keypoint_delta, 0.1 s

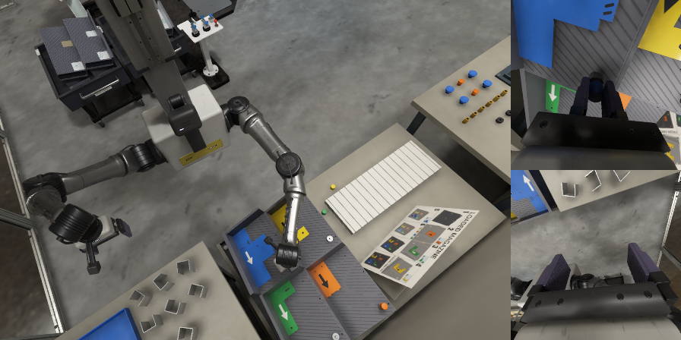R -497 814 192, 0 100 0, -88 0 -48, 94. L 29 1208 175, 1 100 0, 83 0 56, 23. Base. Camera 1385, -7 89 44, 100 8 0

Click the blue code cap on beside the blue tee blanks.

L500502500481500487519500513 B500500500
